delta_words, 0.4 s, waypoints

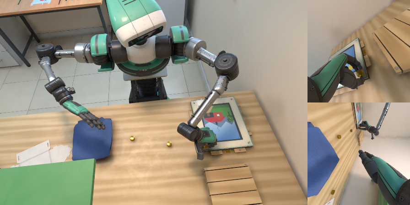R -365 732 369, -5 64 -76, 100 -1 -8, 30, tips 55 104 74, 27 143 98, 5 153 102, -18 145 97, -40 123 85. L 197 885 344, 1 100 1, -97 1 -26, 24, tips 15 -27 124, 23 -67 125, 6 -65 125, -10 -40 66, -21 -39 60. Base. Camera 922, -5 82 57, 100 6 0

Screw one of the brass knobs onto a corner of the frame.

R right 0 open 1t500500500i499501499m500500500r500499500l500501499 L down 1 tipaway 1 cw 36 close 4t500501500i500506500m500501500r500500500l501500500 B500500500
